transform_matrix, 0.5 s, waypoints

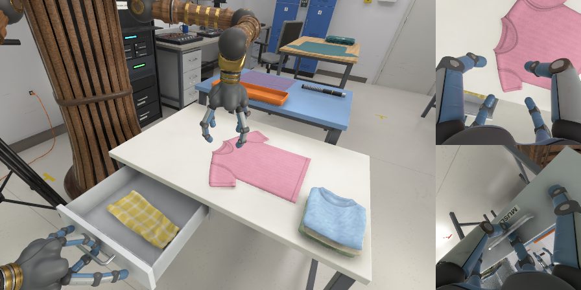R 739 -239 625, -28 75 -60, -21 56 80, 0, tips 0 -8 178, 115 0 177, -2 5 175, -116 0 177. L 707 234 834, 1 0 -100, 5 100 0, 102, tips 0 60 179, 74 0 178, 0 -62 179, -74 0 178. Base. Camera 1191 -205 1231, -63 53 -57, 61 79 6
right matrix: -0.936 -0.210 -0.283 0.739 -0.353 0.565 0.746 -0.239 0.003 0.798 -0.602 0.625; gripper: 0.000; thumb: 0.000 -0.008 0.178; index: 0.115 0.000 0.177; middle: -0.002 0.005 0.175; ring: -0.116 0.000 0.177
left matrix: -0.999 0.050 0.007 0.707 0.050 0.999 0.000 0.234 -0.008 0.000 -1.000 0.834; gripper: 0.102; thumb: 0.000 0.060 0.179; index: 0.074 0.000 0.178; middle: 0.000 -0.062 0.179; ring: -0.074 0.000 0.178
base: 0.000 0.000 0.000

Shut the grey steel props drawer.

right matrix: -0.932 -0.202 -0.300 0.725 -0.362 0.518 0.775 -0.204 -0.002 0.831 -0.556 0.626; thumb: 0.000 -0.009 0.177; index: 0.105 0.000 0.181; middle: -0.001 0.009 0.176; ring: -0.106 0.000 0.181
left matrix: -0.999 0.050 0.008 0.707 0.050 0.999 0.000 0.234 -0.008 0.000 -1.000 0.834; gripper: 0.103; middle: 0.000 -0.062 0.178
